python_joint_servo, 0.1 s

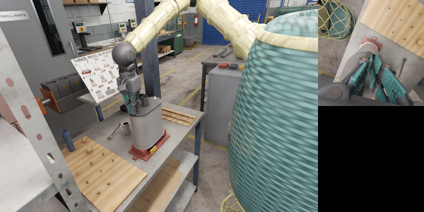R joints 131 40 50 126 -70 -65 -15, 581 -137 264, -1 0 -100, 99 -10 -1, 8. Torso joints 747. Base. Camera 239 414 627, 33 -81 -49, -94 -33 -7
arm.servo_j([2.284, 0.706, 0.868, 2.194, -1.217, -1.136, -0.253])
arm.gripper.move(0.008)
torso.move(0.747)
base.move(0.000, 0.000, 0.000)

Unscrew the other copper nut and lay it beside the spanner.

arm.servo_j([2.241, 0.736, 0.923, 2.198, -1.246, -1.173, -0.681])
arm.gripper.move(0.000)
torso.move(0.748)
